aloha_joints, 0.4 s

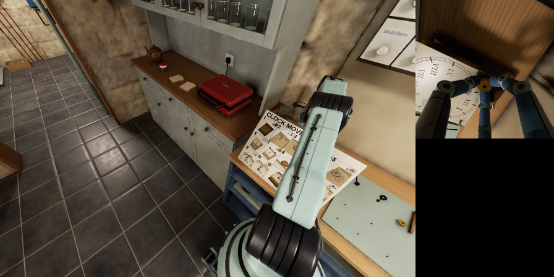R joints 74 65 42 8 72 20, 174 -669 910, 0 1 -100, -12 -99 -1, 18, tips 0 -17 146, 15 9 146, -14 8 146. Torso joints 281. Base. Camera 32 160 1529, 51 -42 -75, -64 -77 0
[1.293, 1.134, 0.731, 0.139, 1.248, 0.357, 0.13, 0.000, -0.017, 0.146, 0.015, 0.009, 0.146, -0.014, 0.008, 0.146, 0.281, 0.000, 0.000, 0.000]

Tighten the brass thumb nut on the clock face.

[1.294, 1.130, 0.739, 0.142, 1.241, 1.244, 0.02, 0.000, -0.003, 0.139, -0.004, -0.002, 0.135, 0.003, -0.004, 0.135, 0.281, 0.000, 0.000, 0.000]
